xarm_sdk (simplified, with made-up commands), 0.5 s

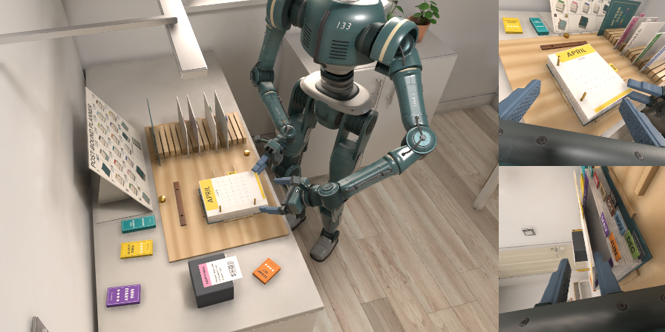R 455 1 79, 99 9 -14, -12 -19 -97, 33. L 548 146 149, 24 -85 -46, -95 -30 7, 110. Base. Camera 1266 677 1199, -53 -46 -72, -67 74 2
right.set_servo_cartesian([455.2, 0.5, 78.8, -97.9, -10.3, -83.2])
right.set_gripper_position(253)
left.set_servo_cartesian([547.6, 146.2, 149.2, 171.3, -62.1, -64.5])
left.set_gripper_position(850)
base.move(0.0, 0.0, 0.0)

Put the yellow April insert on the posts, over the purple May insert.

right.set_servo_cartesian([420.9, -3.1, 84.0, -97.9, -10.3, -83.3])
left.set_servo_cartesian([547.8, 146.0, 148.7, 171.3, -62.1, -64.5])
base.move(0.1, -0.1, 0.0)
